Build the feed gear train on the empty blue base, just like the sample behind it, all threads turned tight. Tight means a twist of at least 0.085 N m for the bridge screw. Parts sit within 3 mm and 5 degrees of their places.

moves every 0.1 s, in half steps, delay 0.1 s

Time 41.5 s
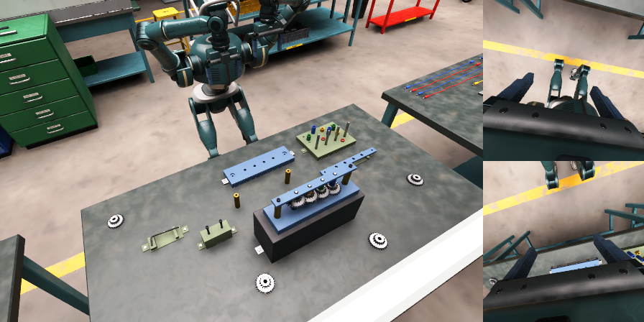C546 R474633495501600500591499542110e403594513 L521627537499600500409499458110e561594597

hold
R500496500 L500496500
R500488500e500488500 L500488500e500488500
R500474500e500472500 L500474500e500472500
R500462500e500460500 L500462500e500460500
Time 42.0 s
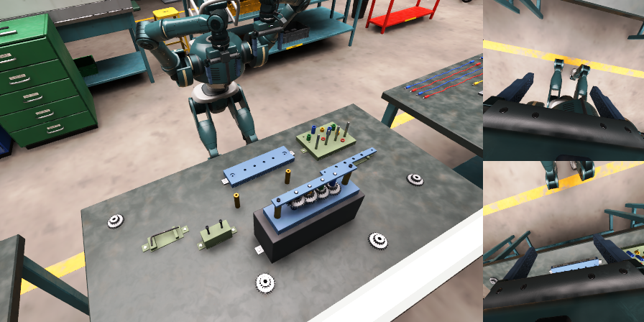C546 R474630495501600500591499542110e403591513 L521624537499600500409499458110e561591597

R500454500e502456501 L500454500e498456499
R500446500e502456501 L500448500e498456499
R500448500e502456501 L500448500e498456499
R500454500e500456500 L500454500e498456499
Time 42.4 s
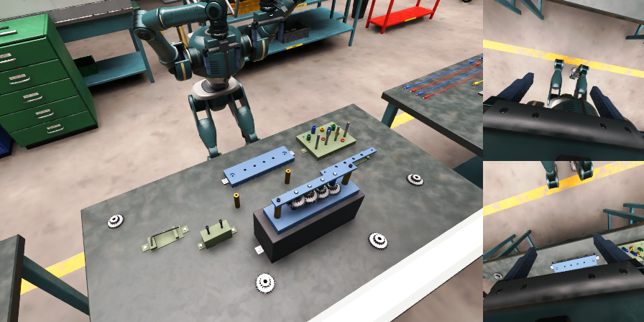C546 R474620495501600500591499542110e403582513 L521613537499600500409499458110e561582597

R500458500e500456500 L500458500e500456500
R500458500e500456500 L500458500e500458500
R500460500e500458500 L500460500e502458501
R500458500e500458500 L500458500e500458500
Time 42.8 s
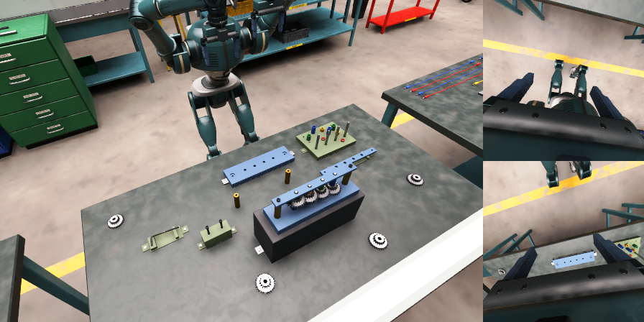C546 R474611495501600500591499542110e403572513 L521604537499600500409499458110e561572597

R500458500e500458500 L500458500e500458500
R500458500e500458500 L500458500e500458500
R500458500e500458500 L500458500e500458500
R500460500e500458500 L500460500e500458500
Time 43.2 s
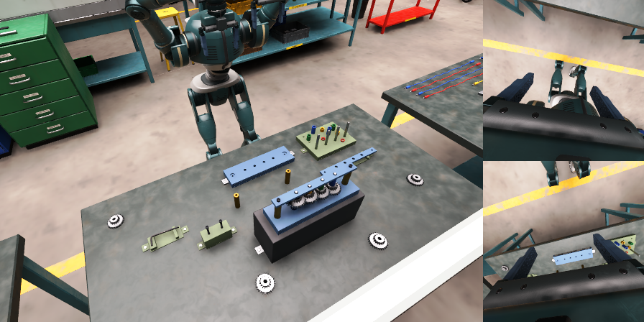C546 R474602495501600500591499542110e403564513 L521595537499600500409499458110e561564597

R500460500e500458500 L500458500e500458500
R500460500e500458500 L500460500e500458500
R500466500e499460497 L500468500e504460501
R500478500e497468497 L500480500e504468501
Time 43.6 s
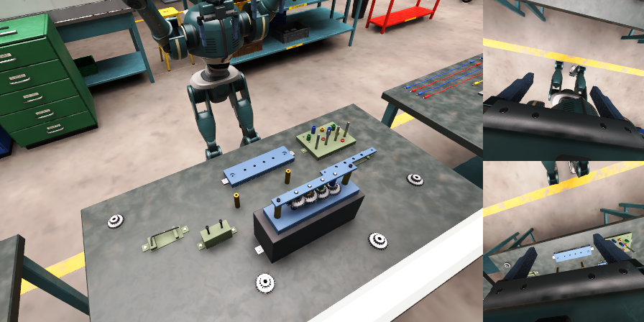C546 R474593495501600500591499542110e403555513 L520587537499600500409499458110e561555597

L500492500
hold
hold
hold
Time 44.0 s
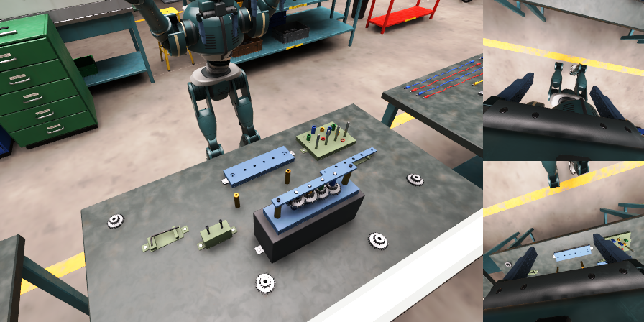C546 R474593495501600500591499542110e403553512 L521586537499600500409499458110e561553597

hold
hold
L502500494498502499500
L504502487494504500500
L505504478488506498500
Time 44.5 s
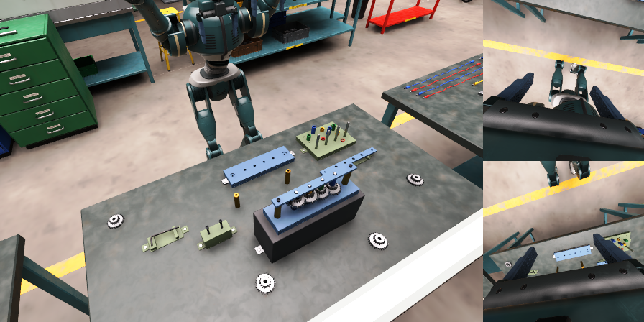C546 R474593495501600500591499542110e403553512 L521586536499600498409499459110e562553596

L507506471484508499500
L508506461480512498500
L512506451476514496500
L514504444471518493500
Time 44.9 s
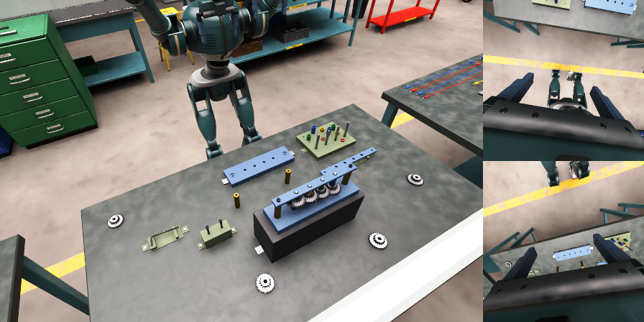C546 R474593495501600500591499542110e403553513 L523588528500599484406495467110e564555596

L516502438467522491500
L516496432463524490500e513512500
L516490423458528487500e514512502
L515482421453532483500
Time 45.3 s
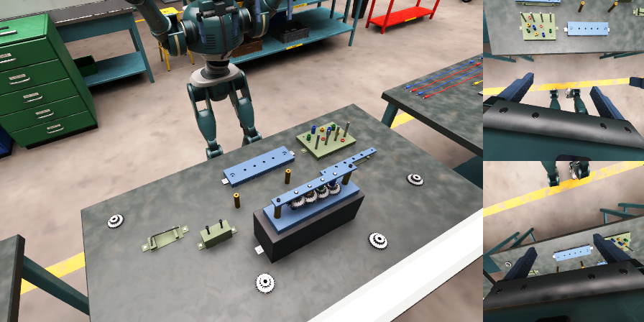C546 R474593495501600500591499542110e403553513 L526587513503591458401496485110e567558595

L514474418450536478500
L511466420448538473500
L506454422445540468500
L500444429441544462500
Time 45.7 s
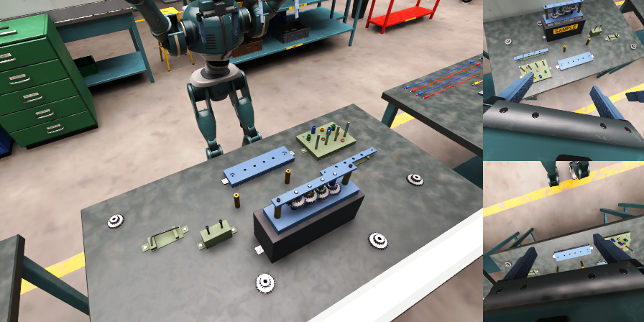C546 R474593495501600500591499542110e403553512 L529580496502568427402515511110e571562595

L492436439438546457500
L482430452438548453500
L471426466436548446500
L462424481434548439500
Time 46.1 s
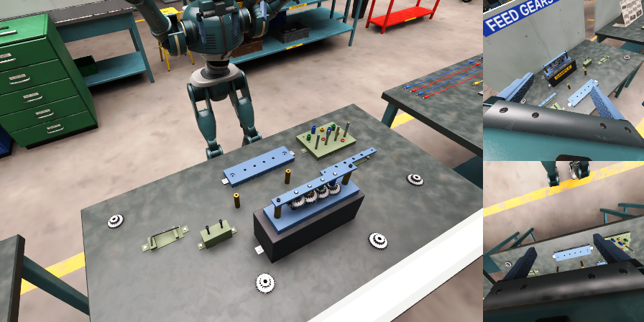C546 R474593495501600500591499542110e403553512 L526566485490530405421556526110e576568595

L449428501431548434500
L441434521428548431500
L446442531428542431500
L462448534427536432500
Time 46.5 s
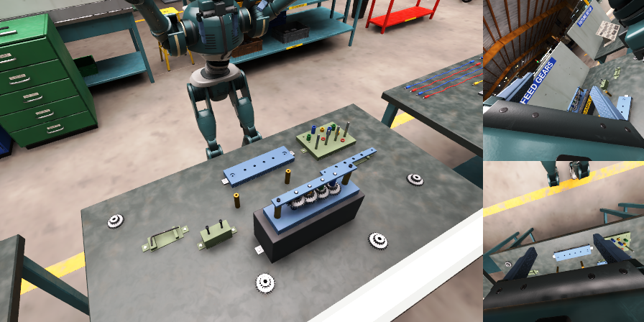C546 R474593495501600500591499542110e403553512 L516553487467496406461592510110e579573596

L473462538428530431500
L476484543430528429500
L476506549433526426500
L480532550435526422500e517536507
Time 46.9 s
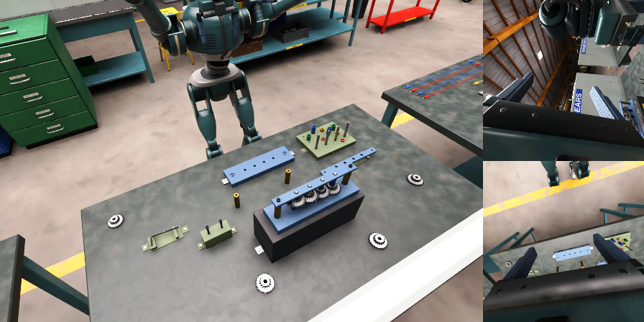C546 R474593495501600500591499542110e403553512 L510547496440476424509593464110e583580597

L485560548440524420500e517540506
L495584542446522420500e515538507
L504602539449522416500e513534511
L518618535456524416500e511530512
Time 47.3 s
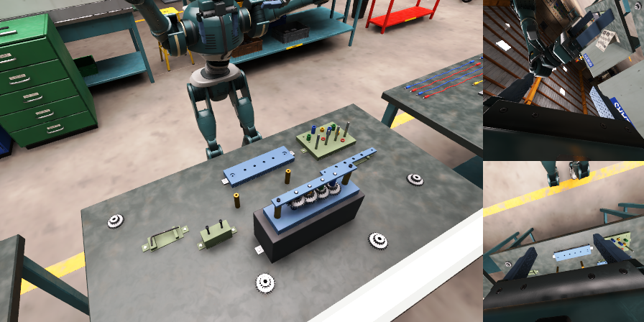C546 R474593495501600500591499542110e403553512 L508560505418490444544552427110e586588599

L534630530464524417500e510528514
L548638526470524417500e509528511
L564638525476524419500e508526513
L576636525483522421500e506524513
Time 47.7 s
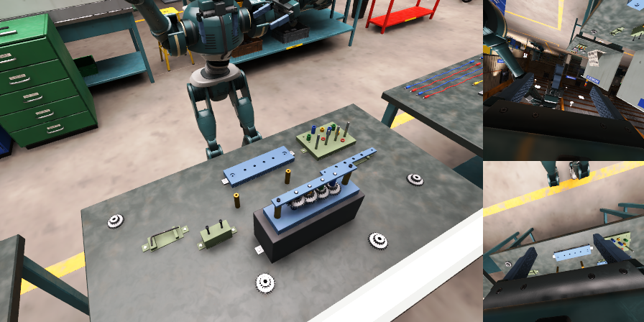C546 R474592495501600500591499542110e403553512 L517591512416534457545496411110e589596602

L591630525490522425500e506522514
L598622527495520429500e504520514
L603610531502520434500e504518514
L607598534508518437500e503518509
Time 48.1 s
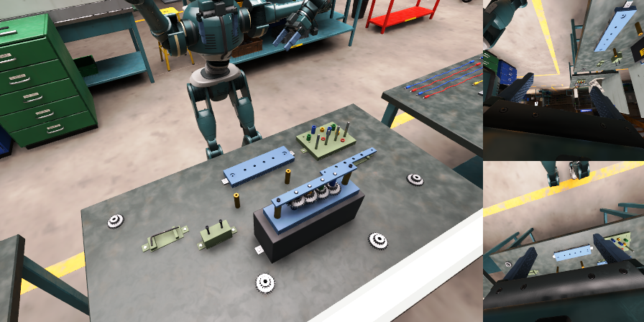C546 R474593495501600500591499542110e403553512 L537618518438571466522474406110e590601606

L606584536513516441500e503516509
L603572539515514446500e503514511
L598560542515512452500e502514513
L591548544517510459500e501510511
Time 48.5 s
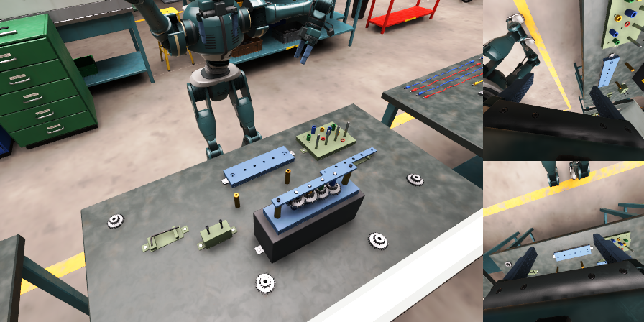C546 R474593495501600500591499542110e403553512 L559634526468592479502478402110e591604608

L581538541518508464500e501512509
L572528538519506468500
L562520537517506474500
L550516533514504477500
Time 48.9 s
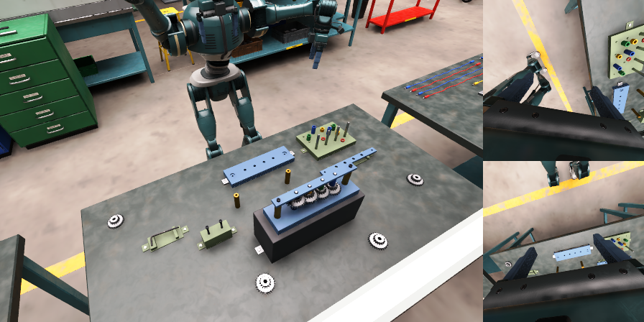C546 R474593495501600500591499542110e403553512 L575641535489599492493492401110e591606610

L540510526512502483500
L531508521511502487500
L521504513507502492500
L510502507
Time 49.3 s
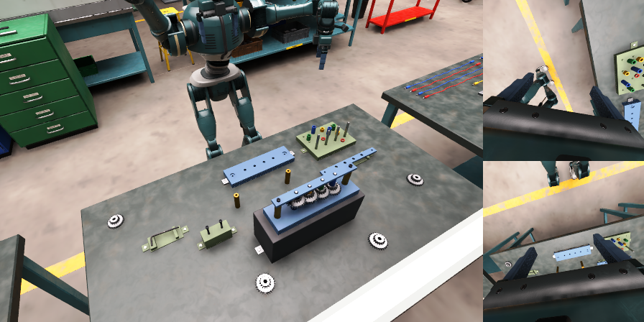C546 R474593495501600500591499542110e403553512 L582643539499600500491500400110e591606612

L503500503501500498500
hold
hold
hold
B501499501
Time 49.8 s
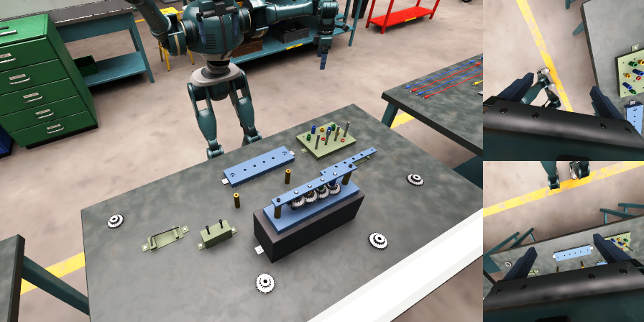C546 R474593495501600500591499542110e403553512 L582643540500600500491500400110e591606612

B503496504
B506492507
B509488511
B512485514
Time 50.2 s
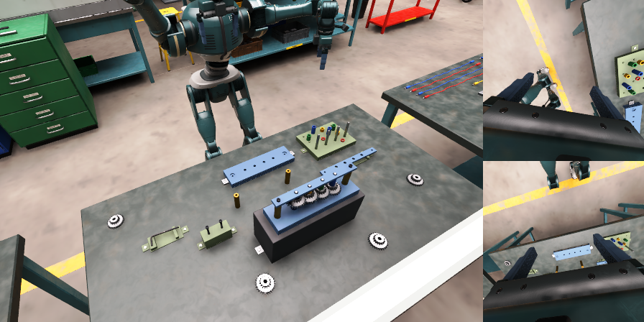C546 R474592492501600500590499544110e403553508 L582643539500600500493500400110e589606611

B515482517
B518478520
B521475523
B523473526
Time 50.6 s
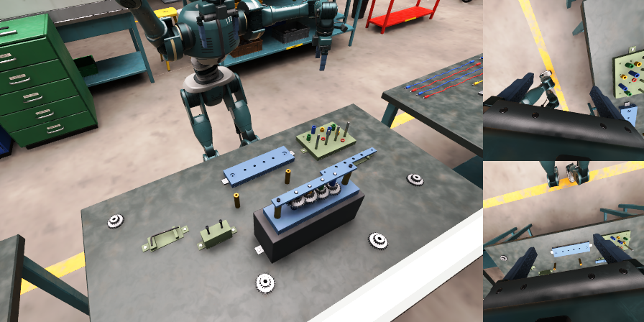C546 R475592484501600500588499548110e403553499 L580643536500600500497500400110e585606609

B525470529
B527468530
B529466532
B530464534
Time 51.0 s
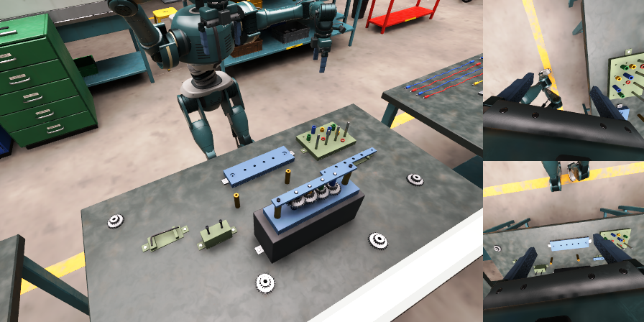C546 R478592469501600500583499556110e405553475 L578643531500600500507500400110e575606603

B531463535
B532462536
B533462536
B533461537
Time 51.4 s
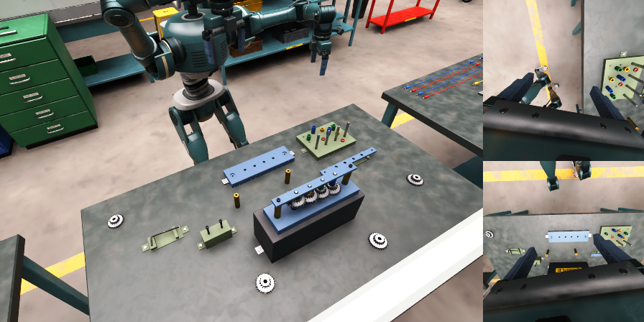C546 R483592453501600500576499565110e410553451 L576643525500600500518500402110e565606597

B533461538
R500500500 B532462537
B532463536
B531464534
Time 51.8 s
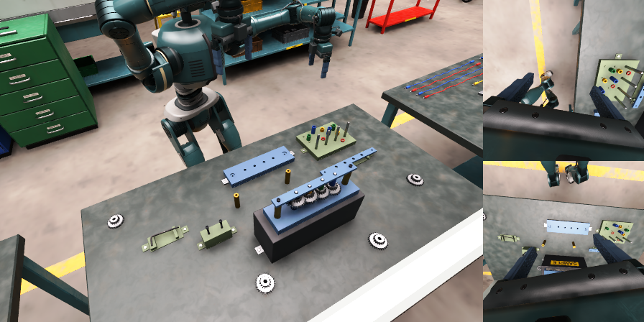C546 R490592437501600501569499573110e418553427 L574643519500600500528500404110e555606589

B530465533
B528466532
B526469530
B524471527
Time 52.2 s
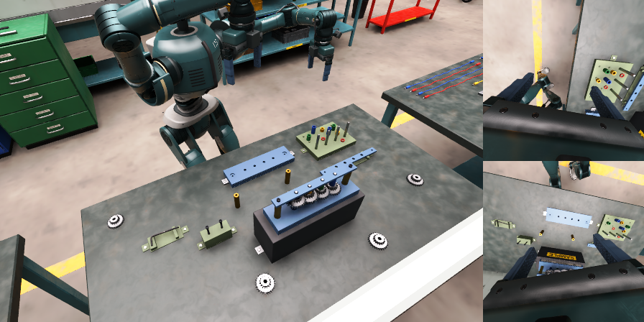C546 R497593425501600501562499578110e424553412 L573643513500600500536500407110e550606583

B522474524
B519476522
B517479520
B514483517
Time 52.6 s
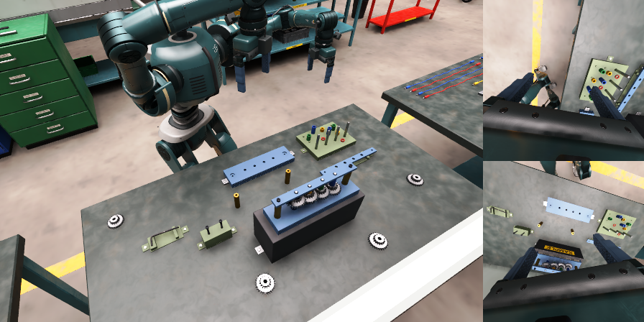C546 R504593415501600501556499583110e434553393 L573643509500600500543500410110e543606575

B511487513
B508490509
B505493506
hold
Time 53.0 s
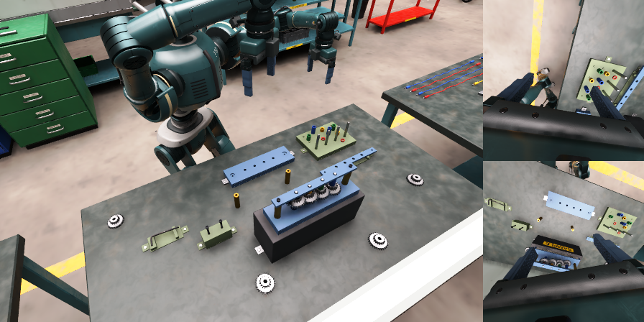C546 R507593411501600501554499584110e437553387 L573643507500600500546500411110e541606573

hold
hold
hold
hold
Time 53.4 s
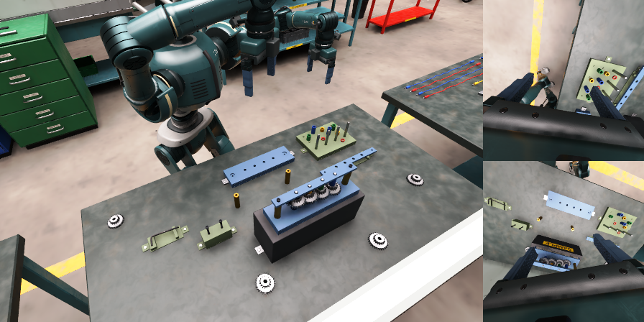C546 R507592411501600501554499584110e437553387 L573643507500600500546500411110e541606573

R509528499500506500460
R520558498500512500460
R531586495500516500460e524516491
R538598493500520500460e532518493
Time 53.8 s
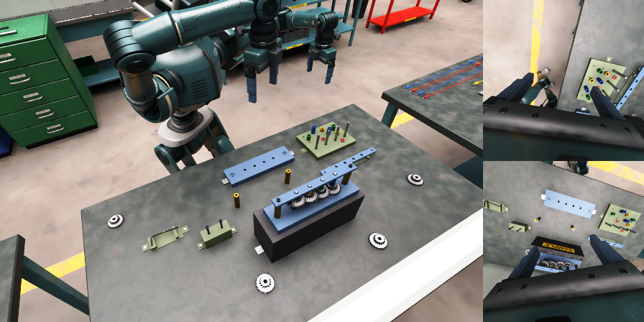C546 R510603410501600501560499580089e440555386 L573643507500600500546500411110e541606573

R537606495500522500460e538524493
R537608495500522500460e542528495
R537610495498522499460e545528498
R537608495498522499500e549530499
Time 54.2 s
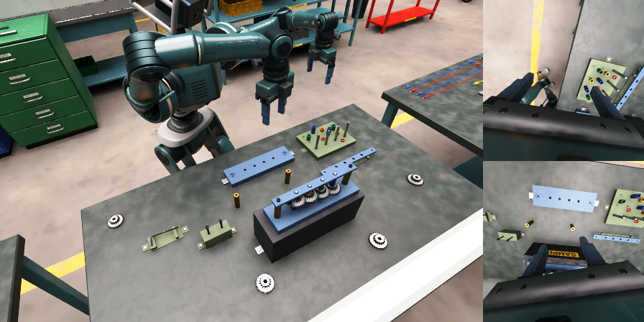C546 R519626409500600500572500569053e449560385 L573643507500600500546500411110e541606573

R535608495500522500500e549534499
R535608495500522500500e551542499
R537608495501520498500e551558491
R537606495499518497500e550566489
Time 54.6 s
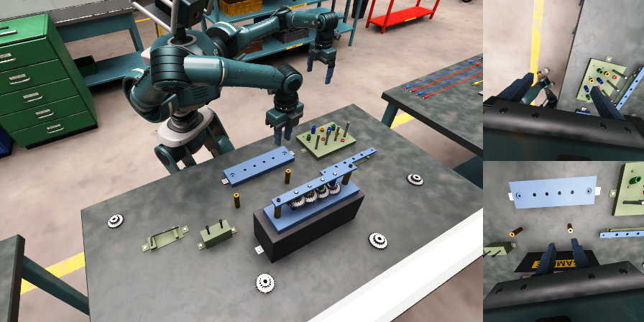C546 R526649408500600500582500557031e460570384 L573643507500600500546500411110e541606573

R533602496500518500500e548574488
R530594497500518500500e542568495
R521572499499512497500
R511548499499506497500
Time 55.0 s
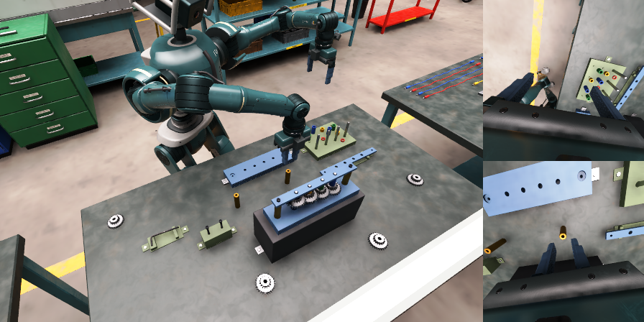C546 R533668408500600500588500547031e469583383 L573643507500600500546500411110e541606573

R502524501
R500514500
hold
hold
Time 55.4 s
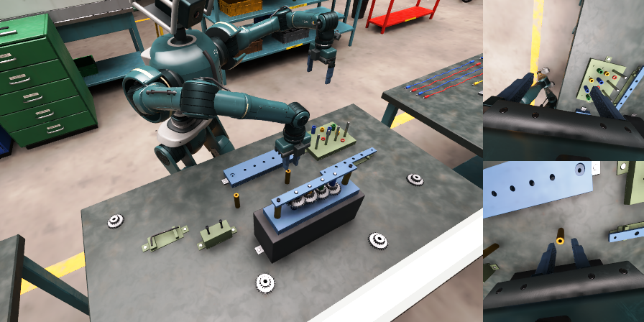C546 R533672408500600500589500546031e470585383 L573643507500600500546500411110e541606573

hold
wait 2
R495506496
R489512494e494512487
R491522495e497524484
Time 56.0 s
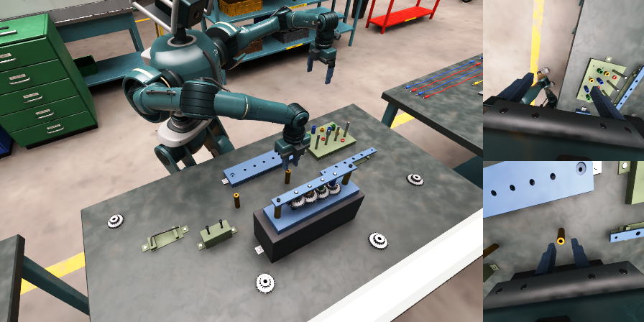C546 R532673407500600500589500546031e470585383 L573643507500600500546500411110e541606573

R497530497e502528488
R498536499e508524496
R500534500
R500522500
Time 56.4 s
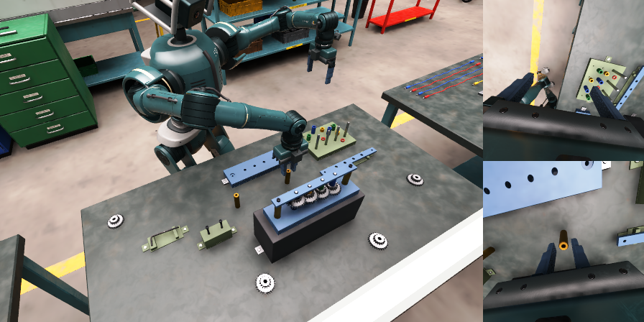C546 R531680407500600500589500546031e470591381 L573643507500600500546500411110e541606573

R500510500
hold
hold
R500500500500500500469
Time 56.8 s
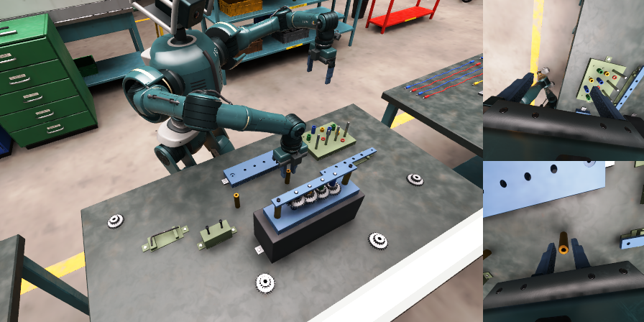C546 R531682407500600500589500546031e471592381 L573643507500600500546500411110e541606573

hold
hold
hold
hold
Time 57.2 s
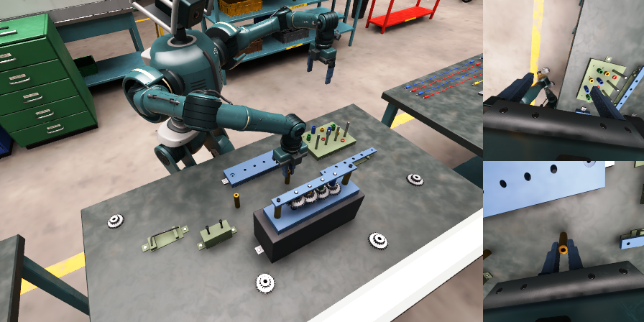C546 R531682407500600500589500546016e471592381 L573643507500600500546500411110e541606573

hold
R500496506500508500500
R500492515500518500500
R501486521500528500500
R502482526500534500500
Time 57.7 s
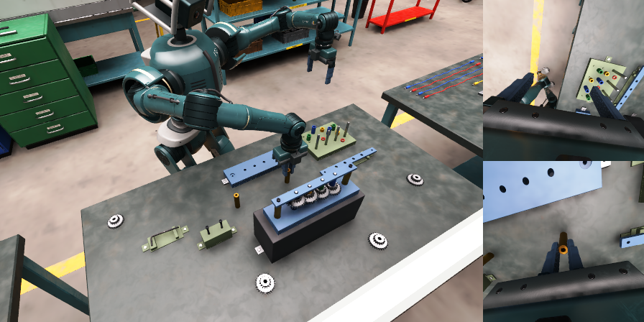C546 R531681408500600500593500538016e471591382 L573643507500600500546500411110e541606573

R502480528500536500500
R499482529500538500500
R499482529500538500500
R501484530500536500500
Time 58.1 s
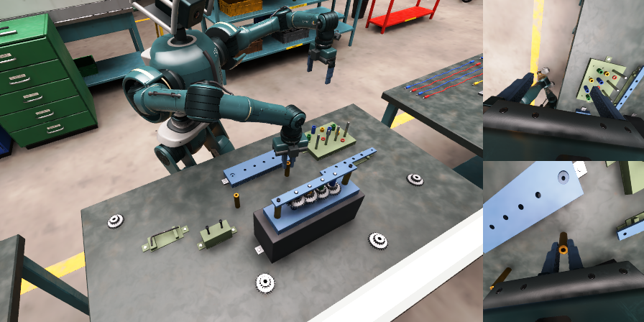C546 R531677414500600500599500512016e473587386 L573643507500600500546500411110e541606573

R502484528500536500500e509478524
R500486525500536500500
R502486526501538498500
R500488525501538498500
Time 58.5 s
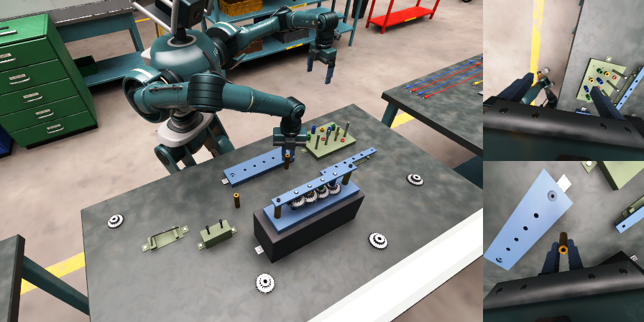C546 R532674419500600500599500488016e474584389 L573643507500600500546500411110e541606573

R500488525500536500500
R500488527500536500500
R502488528500536500500
R500488525500536500500
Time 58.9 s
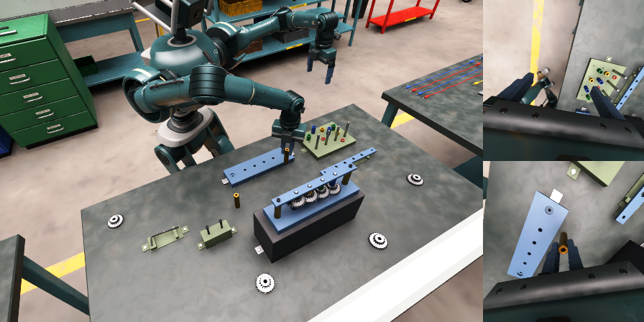C546 R532671426500600500591500459016e476580394 L573643507500600500546500411110e541606573

R500490525500536500500
R500490527500536500500
R501490530500536500500e507482530
R502492528500538500500e507482532
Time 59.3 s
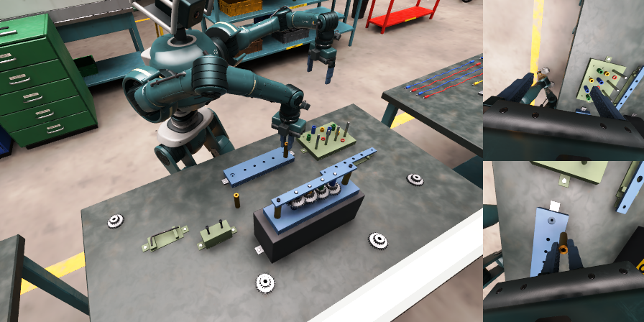C546 R532669432500600500577500436016e477577399 L573643507500600500546500411110e541606573

R502492528500538500500
R500492525500536500500
R501494521501534498500
R501498517501530498500
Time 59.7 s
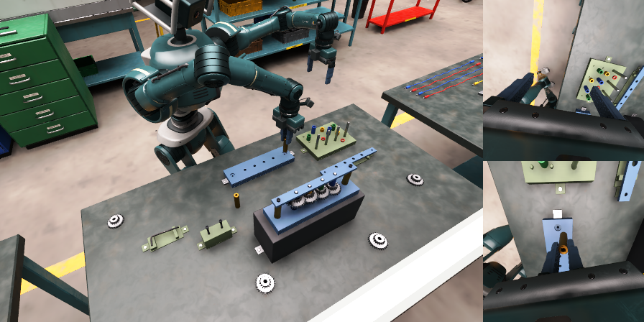C546 R532668437500600500557500418016e478574405 L573643507500600500546500411110e541606573

R500506515500520500500
R500512513500510500500e507510504
R499512508e508516494
R499508502500500500500e505514491
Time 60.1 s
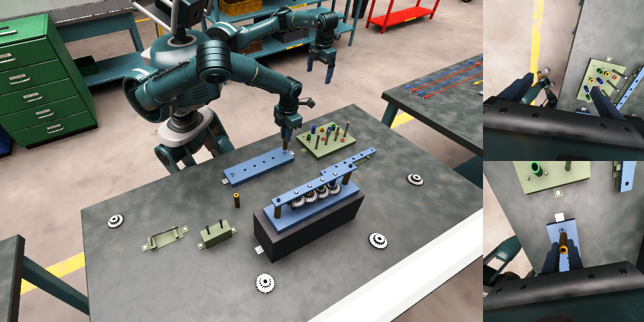C546 R532669440500600500546500411016e479575406 L573643507500600500546500411110e541606573

Re502508494
R500502500
hold
hold
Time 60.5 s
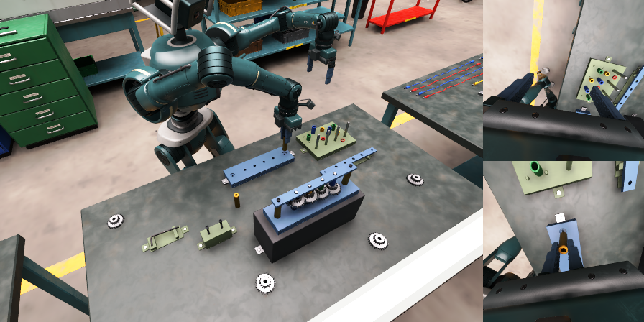C546 R532670440500600500546500411016e479576405 L573643507500600500546500411110e541606573

hold
R501510503
R503520505
R501522503
R502518501e506516494
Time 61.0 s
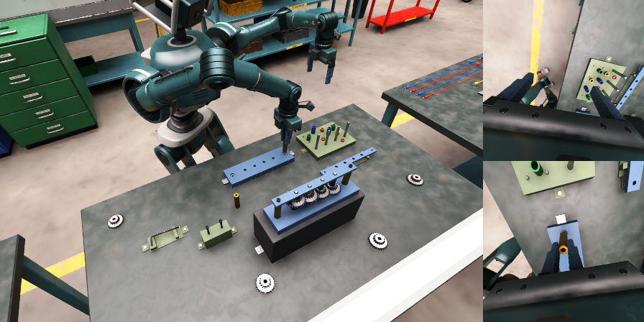C546 R533673441500600500546500411016e481578406 L573643507500600500546500411110e541606573

R500514500e506520487
R500512500e504518489
R500510500
R500508500
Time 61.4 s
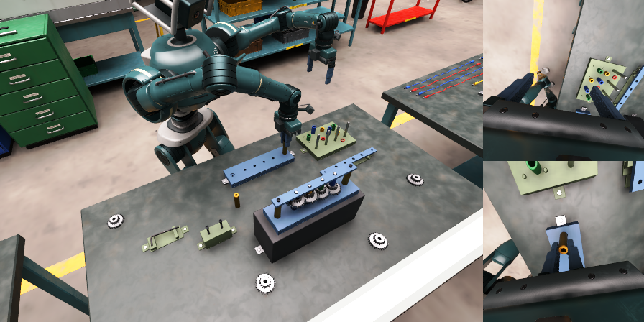C546 R533676441500600500546500411016e482582404 L573643507500600500546500411110e541606573

hold
hold
hold
R500502500500500500514
hold
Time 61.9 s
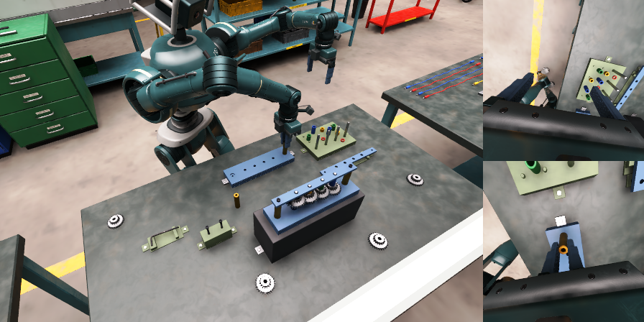C546 R533677441500600500546500411019e482582404 L573643507500600500546500411110e541606573

hold
hold
R497486497 L498502487500500500460
R492460491 L496508461500500500460
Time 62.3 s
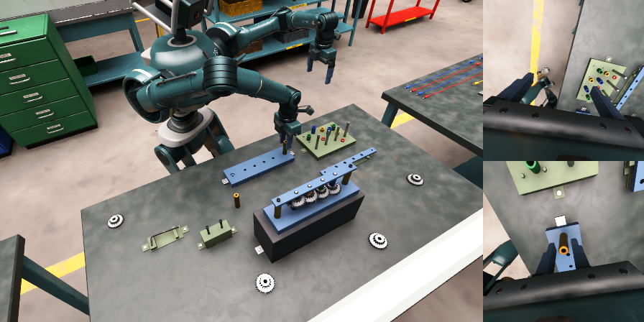C546 R533677441500600500546500411030e482582404 L573643507500600500546500411109e541606573

R478442470501502498516 L492514432500500500460
R460440443502506494500 L489520410500500500460
R445450423503508490500 L486524399500500500460
R437464417505508491500 L488528395500500500460
